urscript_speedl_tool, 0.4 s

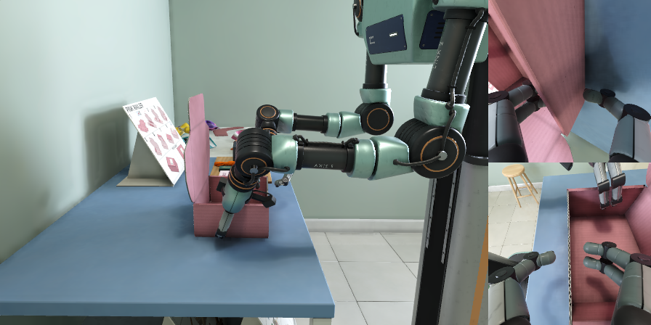R 60 295 920, -3 65 -76, -100 0 4, 37, tips 0 -28 130, 12 26 131, -12 27 131. L -47 335 784, -28 80 53, -23 48 -85, 36, tips 0 27 129, 12 -27 130, -12 -26 131. Base. Camera 373, 0 24 97, 100 0 0

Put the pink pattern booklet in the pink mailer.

speedl(in_tool([-0.009, 0.017, -0.178, 0.03, -0.33, -0.28]), a=5) # right
rq_move(123) # right
set_thumb([0.000, -0.028, 0.026]) # right
set_index([0.000, 0.027, 0.026]) # right
set_middle([0.000, 0.027, 0.026]) # right
speedl(in_tool([-0.014, -0.049, -0.092, 0.07, 0.13, -0.08]), a=5) # left
rq_move(159) # left
set_thumb([0.000, 0.018, 0.006]) # left
set_index([0.000, -0.020, 0.009]) # left
set_middle([0.000, -0.019, 0.009]) # left
set_base([0.000, 0.000, 0.000])
